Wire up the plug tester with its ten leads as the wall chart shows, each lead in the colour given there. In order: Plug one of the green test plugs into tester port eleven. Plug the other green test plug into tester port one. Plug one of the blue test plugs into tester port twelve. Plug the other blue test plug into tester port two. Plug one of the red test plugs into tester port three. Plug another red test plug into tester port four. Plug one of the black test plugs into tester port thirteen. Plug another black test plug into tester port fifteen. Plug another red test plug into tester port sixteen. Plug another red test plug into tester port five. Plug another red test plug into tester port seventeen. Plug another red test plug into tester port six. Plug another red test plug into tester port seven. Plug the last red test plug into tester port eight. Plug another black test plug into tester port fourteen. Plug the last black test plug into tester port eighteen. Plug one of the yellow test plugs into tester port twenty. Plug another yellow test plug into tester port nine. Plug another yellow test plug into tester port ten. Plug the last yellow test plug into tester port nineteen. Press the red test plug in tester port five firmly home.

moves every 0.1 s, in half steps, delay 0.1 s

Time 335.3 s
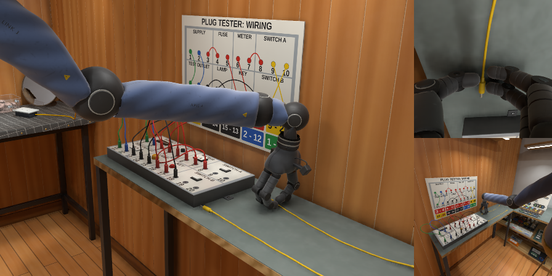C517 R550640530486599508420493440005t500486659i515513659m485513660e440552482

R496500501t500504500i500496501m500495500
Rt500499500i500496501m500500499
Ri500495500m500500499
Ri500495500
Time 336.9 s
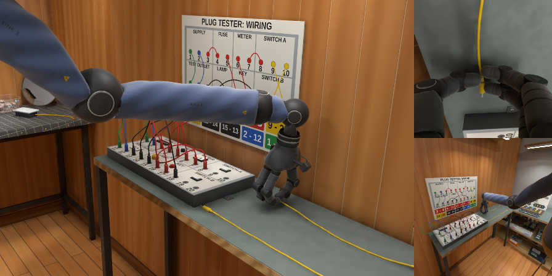C517 R550635531486599508420494440001t500486659i515506659m485513660e440553481

R498454498t500502499
R500468498t500503499
R500482500
hold
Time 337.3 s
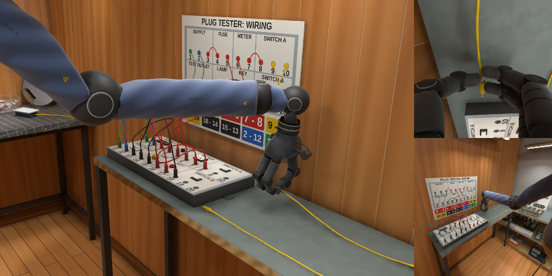C517 R550629530486599508420494440001t500486659i515506660m485513660e440554480

hold
hold
R496496499
R496494499
R493476504t500503498i500498499m500497499
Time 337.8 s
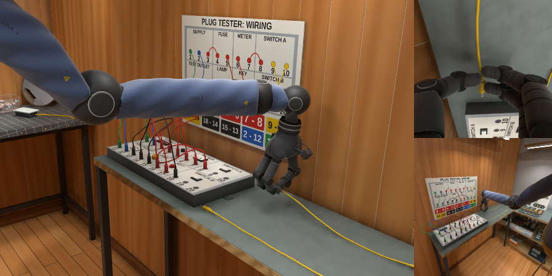C517 R550629530486599508420493440001t500486659i515506660m485513660e440554480

R486456509498496498500
R470440504492482491500
R452436493484466483500t500504498
R435446482479456478500t500505497i500497498m500496498
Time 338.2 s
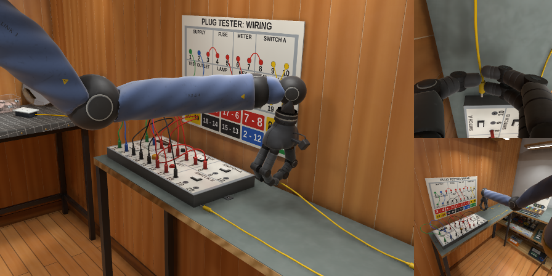C517 R546620531490599503425495434001t500486659i515506660m485513660e437561472

R427460474480450473500
R424472466482448471500t500506497i500496498m500495498
R426476466484448471500e453556379
R428478466488448470500t500507496i500496497m500494497e451548379
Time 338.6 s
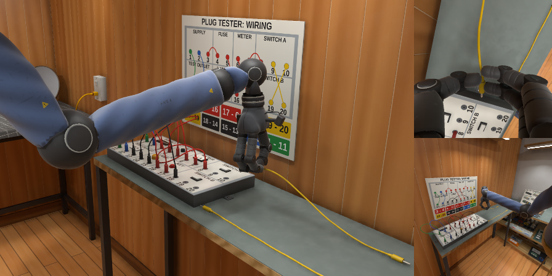C517 R531611523517598488456497410000t500486659i515506660m485513660e428574445

R430480467492448469500i500496498e449540378
R431482469495450466500e444534377
R431482471497450466500i500496498m500494498
R431482473499450465500
